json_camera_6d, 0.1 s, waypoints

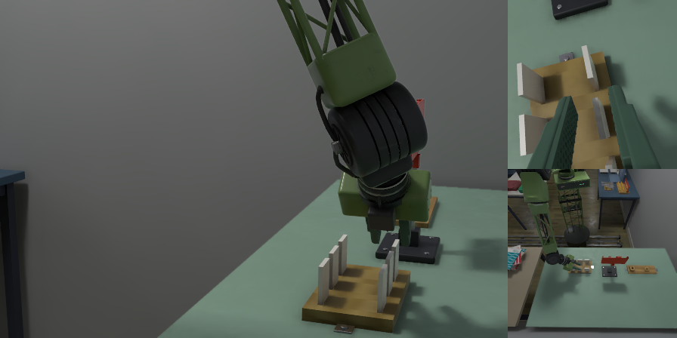R 196 100 952, 23 61 76, 94 6 -33, 30. Base. Camera 365, 0 -98 -18
{"arm": {"position": [0.196, 0.100, 0.952], "rotation": [0.246, -0.793, 0.557, 0.942, 0.061, -0.330], "gripper": 0.030}, "base": [0.000, 0.000, 0.000]}

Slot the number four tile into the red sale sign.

{"arm": {"position": [0.197, 0.124, 0.956], "rotation": [0.247, -0.793, 0.557, 0.942, 0.061, -0.330], "gripper": 0.030}, "base": [0.000, 0.000, 0.000]}
